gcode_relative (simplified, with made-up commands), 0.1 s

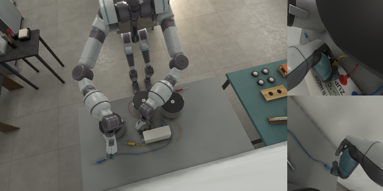R 967 -409 157, 3 -42 -91, 100 -2 4, 12, tips 24 35 133, 26 81 135, 9 55 93. L 882 -119 41, 49 37 -79, 0 91 42, 13, tips 25 -35 133, 26 -81 135, 8 -56 99. Base. Camera 1167 -157 1305, -43 6 -90, 24 97 -5

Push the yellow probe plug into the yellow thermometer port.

T1 G91 G1 X0.0 Y0.0 Z0.0 A0.0 B0.0 C0.0 S12.0
T2 G91 G1 X-3.4 Y1.0 Z12.4 A0.0 B0.0 C0.0 S12.1
T2 M100 (middle) 0.0 1.1 -2.9
